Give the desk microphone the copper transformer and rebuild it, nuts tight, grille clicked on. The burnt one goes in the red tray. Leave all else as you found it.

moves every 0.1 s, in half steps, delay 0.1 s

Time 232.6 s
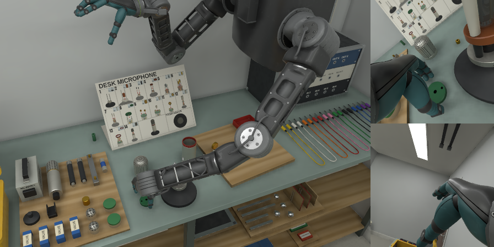C538 R439595478443557440441422481096t515488623i521606624m504606625r487607622e488656572 L469746447500600500541500409069t514495624i521412625m504412625r487411622e554653422

L502480499
hold
hold
hold
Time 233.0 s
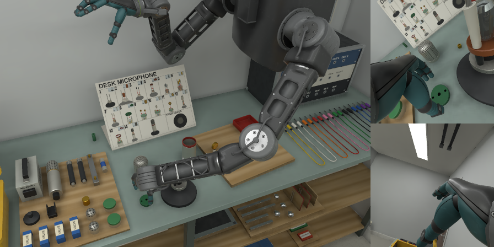C538 R439595478443557440441422481096t515488623i521606624m504606625r487607622e488656572 L470742447500600500541500409069t514495624i521412625m504412625r487411622e555652420

hold
Lt500501500i499498500m500504500r500501500
Lt501506501i498492501m500518492r500513498
Lt501512500i496487500m501539473r501537483
Lt500514499i495486498m502538457r502546458
Lt500511498m501524463r502532452
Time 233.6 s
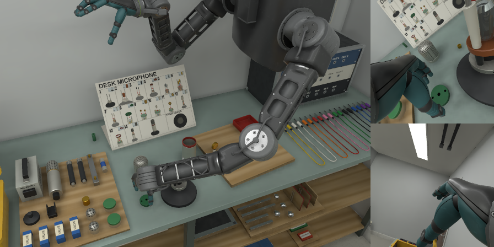C538 R439595478443557440441422481096t515488623i521606624m504606625r487607622e488656572 L470742447500600500541500409069t515501625i519403626m505433615r487428618e555653420

Li498495498m501508477r502513467
Li499498499m501502491r501502487
Lm500500495r501501494
Lr500499495
